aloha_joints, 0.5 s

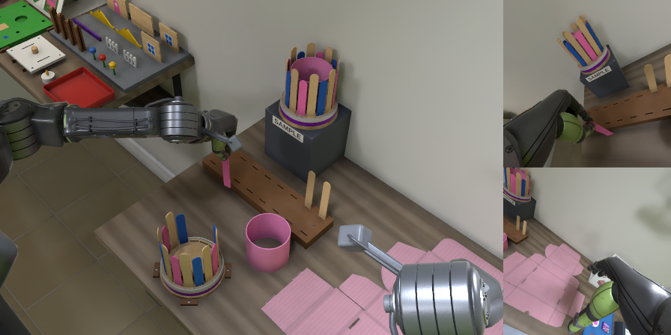R joints 91 66 -52 111 -101 99 -140, 452 -319 399, 0 0 -100, 100 0 0, 96, tips 15 -12 123, 21 106 124, 4 106 125, -13 107 122, -28 104 102. L joints 72 42 -75 91 37 -74 68, 619 242 160, 10 4 -99, -95 -29 -11, 0, tips 15 -39 124, 17 -51 125, 6 -44 64, -10 -41 57, -22 -41 52. Torso joints 427. Base. Camera 72 -393 1015, 48 49 -73, 71 -70 0
[1.259, 0.737, -1.317, 1.581, 0.647, -1.291, 1.191, 0.00, 0.015, -0.039, 0.124, 0.017, -0.051, 0.125, 0.006, -0.044, 0.064, -0.010, -0.041, 0.057, -0.022, -0.041, 0.052, 1.586, 1.157, -0.915, 1.942, -1.769, 1.719, -2.451, 1.00, 0.015, -0.012, 0.123, 0.021, 0.106, 0.124, 0.004, 0.106, 0.125, -0.013, 0.107, 0.122, -0.028, 0.104, 0.102, 0.427, 0.000, 0.000, 0.000]

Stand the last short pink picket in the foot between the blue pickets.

[1.201, 0.700, -1.357, 1.951, 0.555, -1.723, 1.614, 0.00, 0.016, -0.048, 0.121, 0.018, -0.042, 0.122, 0.006, -0.045, 0.063, -0.011, -0.043, 0.056, -0.022, -0.042, 0.051, 1.587, 1.155, -0.915, 1.941, -1.771, 1.719, -2.451, 1.00, 0.015, -0.012, 0.123, 0.021, 0.106, 0.124, 0.004, 0.106, 0.125, -0.013, 0.107, 0.122, -0.028, 0.104, 0.102, 0.427, 0.000, 0.000, 0.000]
